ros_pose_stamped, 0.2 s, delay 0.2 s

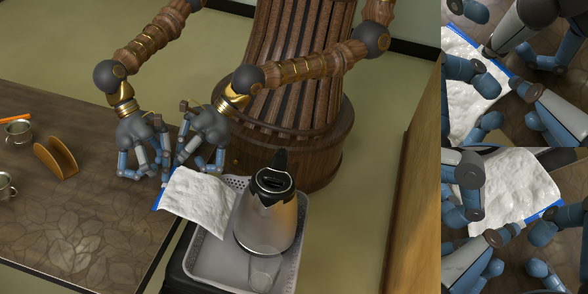R 821 -117 18, 21 61 -76, 48 -75 -46, 16, tips 0 -1 179, 34 0 132, 0 35 132, -34 0 132. L 753 -105 18, 48 -43 -76, -8 -89 46, 16, tips 0 0 179, 34 0 132, 0 -35 132, -35 0 132. Camera 1538 280 842, -71 -25 -66, -38 92 6
right_pose: {position: {x: 0.8212, y: -0.1169, z: 0.0182}, orientation: {x: -0.917, y: -0.201, z: -0.181, w: 0.293}}
right_gripper: {position: 0.0157}
right_thumb: {thumb_x: 0.0000, thumb_y: -0.0008, thumb_z: 0.1790}
right_index: {index_x: 0.0343, index_y: 0.0002, index_z: 0.1321}
right_middle: {middle_x: 0.0002, middle_y: 0.0346, middle_z: 0.1324}
right_ring: {ring_x: -0.0345, ring_y: 0.0001, ring_z: 0.1324}
left_pose: {position: {x: 0.7531, y: -0.1051, z: 0.0181}, orientation: {x: 0.938, y: 0.022, z: 0.251, w: 0.237}}
left_gripper: {position: 0.0155}
left_thumb: {thumb_x: 0.0000, thumb_y: 0.0005, thumb_z: 0.1792}
left_index: {index_x: 0.0344, index_y: -0.0002, index_z: 0.1324}
left_middle: {middle_x: 0.0002, middle_y: -0.0347, middle_z: 0.1322}
left_ring: {ring_x: -0.0345, ring_y: -0.0001, ring_z: 0.1322}

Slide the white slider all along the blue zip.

right_pose: {position: {x: 0.8602, y: -0.1108, z: 0.0169}, orientation: {x: -0.921, y: -0.186, z: -0.188, w: 0.287}}
right_gripper: {position: 0.0145}
right_thumb: {thumb_x: 0.0000, thumb_y: 0.0009, thumb_z: 0.1783}
right_index: {index_x: 0.0344, index_y: 0.0002, index_z: 0.1320}
right_middle: {middle_x: 0.0002, middle_y: 0.0341, middle_z: 0.1328}
right_ring: {ring_x: -0.0346, ring_y: 0.0001, ring_z: 0.1323}
left_pose: {position: {x: 0.7527, y: -0.1053, z: 0.0123}, orientation: {x: 0.940, y: 0.022, z: 0.249, w: 0.234}}
left_gripper: {position: 0.0148}
left_thumb: {thumb_x: 0.0000, thumb_y: -0.0003, thumb_z: 0.1781}
left_index: {index_x: 0.0345, index_y: -0.0002, index_z: 0.1323}
left_middle: {middle_x: 0.0002, middle_y: -0.0342, middle_z: 0.1317}
left_ring: {ring_x: -0.0347, ring_y: -0.0001, ring_z: 0.1321}
